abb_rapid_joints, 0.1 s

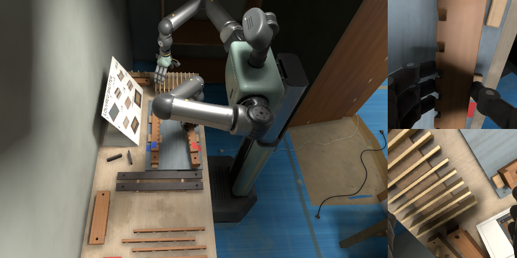R joints 114 69 -121 121 -78 3 80, 420 -366 155, -1 0 -100, 50 87 0, 126, tips 0 -75 145, 23 74 147, 0 74 147, -23 74 147. L joints 95 -4 -110 124 -71 -9 -138, 284 -39 89, 4 0 -100, -99 -10 -4, 34, tips 0 27 144, 23 -24 146, 0 -24 146, -23 -25 146. Torso joints 770. Base. Camera 414 855 1289, -10 -58 -81, -99 5 9
T_ROB_R: MoveAbsJ [113.6,68.8,-121.1,120.9,-78.4,2.9,80.0], vmax, fine, tool0;
T_ROB_R: g_MoveTo 126.1;
T_ROB_R: Set_thumb [0.0,-75.3,145.1];
T_ROB_R: Set_index [23.0,73.6,146.7];
T_ROB_R: Set_middle [0.0,73.6,146.7];
T_ROB_R: Set_ring [-23.0,73.6,146.7];
T_ROB_L: MoveAbsJ [95.2,-3.9,-110.3,123.9,-71.0,-9.3,-138.3], vmax, fine, tool0;
T_ROB_L: g_MoveTo 33.8;
T_ROB_L: Set_thumb [0.0,27.1,144.3];
T_ROB_L: Set_index [23.0,-24.3,146.2];
T_ROB_L: Set_middle [0.0,-24.4,146.2];
T_ROB_L: Set_ring [-23.0,-24.6,146.0];
Set_torso [770.4];
Set_base [0.0,0.0,0.0];

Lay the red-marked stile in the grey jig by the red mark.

T_ROB_R: MoveAbsJ [113.5,68.6,-121.0,121.0,-78.4,2.9,80.2], vmax, fine, tool0;
T_ROB_L: MoveAbsJ [94.1,-8.6,-111.0,120.2,-69.7,-10.0,-142.6], vmax, fine, tool0;
T_ROB_L: g_MoveTo 18.8;
T_ROB_L: Set_thumb [0.0,-2.5,132.0];
T_ROB_L: Set_index [23.0,-7.6,141.3];
T_ROB_L: Set_middle [0.0,-7.7,141.2];
T_ROB_L: Set_ring [-23.0,-8.8,141.0];
Set_base [0.1,0.0,0.0];
